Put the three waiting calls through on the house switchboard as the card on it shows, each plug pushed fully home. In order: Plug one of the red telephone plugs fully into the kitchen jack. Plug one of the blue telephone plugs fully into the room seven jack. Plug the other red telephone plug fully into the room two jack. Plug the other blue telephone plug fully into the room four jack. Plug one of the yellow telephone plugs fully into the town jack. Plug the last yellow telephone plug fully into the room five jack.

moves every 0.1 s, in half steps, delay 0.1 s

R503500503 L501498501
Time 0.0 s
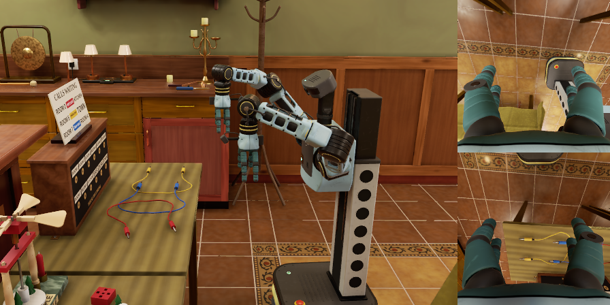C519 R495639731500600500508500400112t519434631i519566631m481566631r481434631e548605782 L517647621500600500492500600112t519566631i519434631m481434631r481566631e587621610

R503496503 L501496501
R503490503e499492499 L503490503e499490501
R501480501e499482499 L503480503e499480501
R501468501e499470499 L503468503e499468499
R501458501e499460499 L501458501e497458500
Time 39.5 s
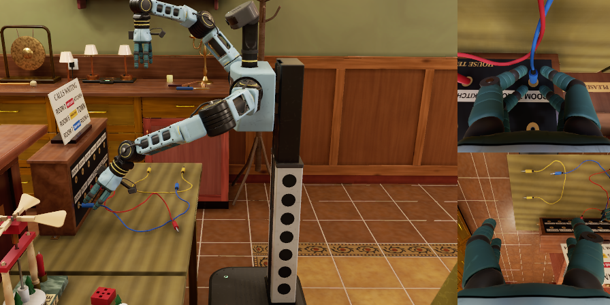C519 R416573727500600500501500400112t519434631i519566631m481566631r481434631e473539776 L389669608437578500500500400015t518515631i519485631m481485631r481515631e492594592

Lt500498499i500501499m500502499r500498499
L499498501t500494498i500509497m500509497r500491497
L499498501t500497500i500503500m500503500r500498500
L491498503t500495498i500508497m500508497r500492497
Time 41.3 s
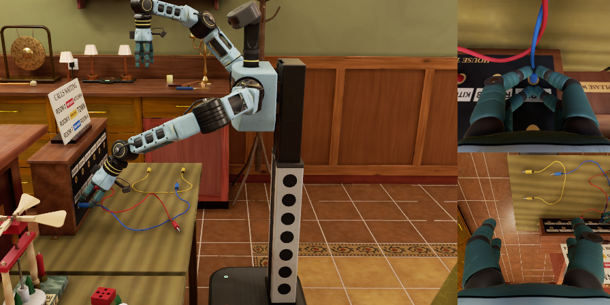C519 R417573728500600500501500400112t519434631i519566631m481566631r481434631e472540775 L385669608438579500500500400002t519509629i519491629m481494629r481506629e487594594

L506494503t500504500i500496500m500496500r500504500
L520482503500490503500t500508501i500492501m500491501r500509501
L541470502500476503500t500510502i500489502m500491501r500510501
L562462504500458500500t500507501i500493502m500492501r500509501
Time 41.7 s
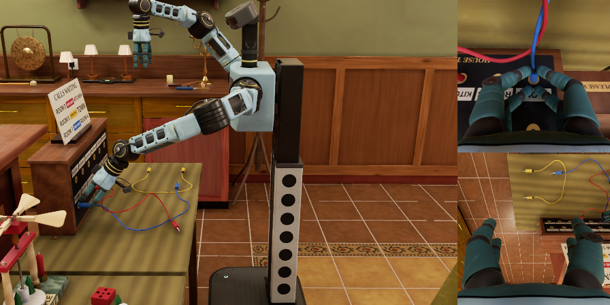C519 R416573728500600500501500400112t519434631i519566631m481566631r481434631e472539776 L387668608437578498503500400013t519515630i519486629m481488630r481512630e491593592

L573464504500442500500t500503501i500497501m500495501
L581470505500430500500m500497501r500503501
L582478507500426500500
L583488508500426500500m500498500
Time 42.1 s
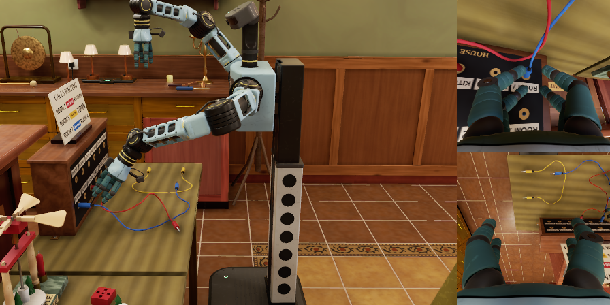C519 R417573728500600500501500400112t519434631i519566631m481566631r481434631e473539776 L400662608442578477537500407023t519520631i519481631m481482631r481518631e498593590

L586496508499426499500m500499500r500501500
L589502511499426499500e477498505
L590504513499426499500e469494508
L589506514499424499500
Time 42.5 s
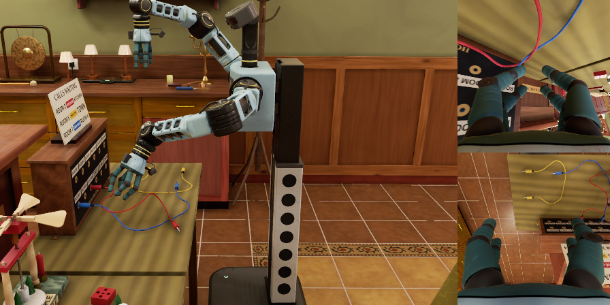C519 R416573727500600500501500400112t519434631i519566631m481566631r481434631e472539775 L415661608457578454574501432023t519520631i519481631m481481631r481519631e496593591

L589508514500424497500
L589510514500424497500
L590510513500426497500
L590510515501426499500
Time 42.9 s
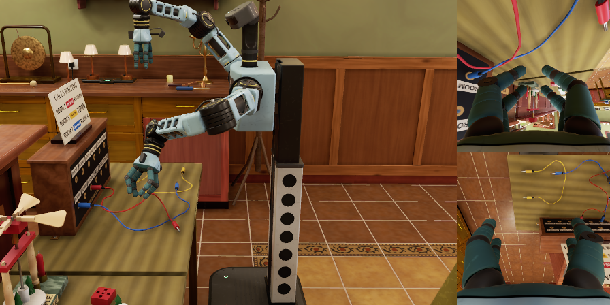C519 R416573728500600500501500400112t519434631i519566631m481566631r481434631e472539775 L431663610482578441596501471023t519520631i519481631m481481631r481520631e491594592

L590512515501426499500
L588518513500424497500
L583528511500428497500
L566538505500442497500
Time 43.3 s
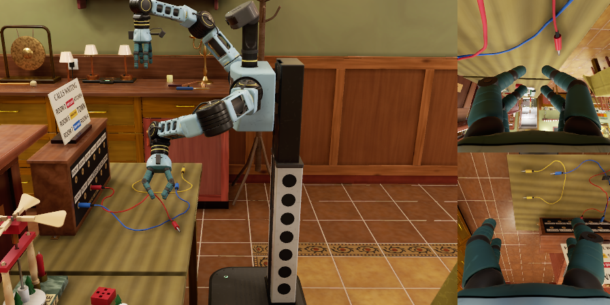C519 R416573727500600500501500400112t519434631i519566631m481566631r481434631e473539775 L446666612509579439599501516023t519520631i519481631m481481631r481520631e490596593

L548544501500460497500e494510503
L527534499e494506503
L513518499500492500500e494500503
L504504501
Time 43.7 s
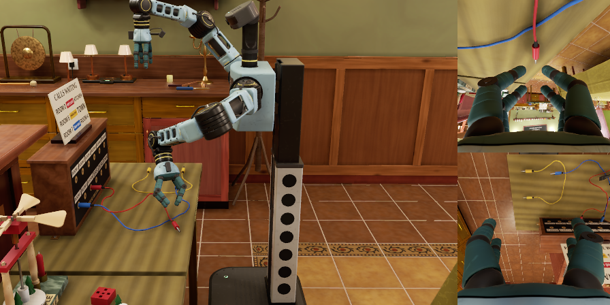C519 R416573727500600500501500400112t519434631i519566631m481566631r481434631e472539776 L454672612523579443593500537023t519520631i519481631m481481631r481520631e489597593

hold
hold
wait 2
L506518492
L512540483
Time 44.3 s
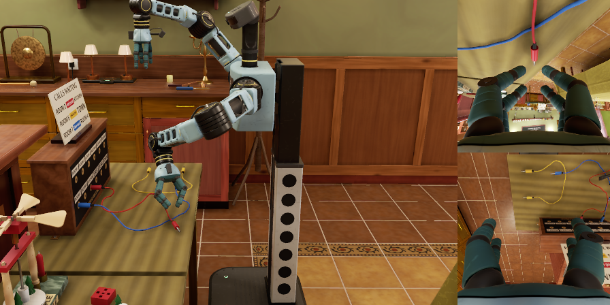C519 R416573727500600500501500400112t519434631i519566631m481566631r481434631e472539776 L454673612523579443593500538023t519520631i519481631m481481631r481520631e490597593

L514560478
L513566479
L509556486
L506540492
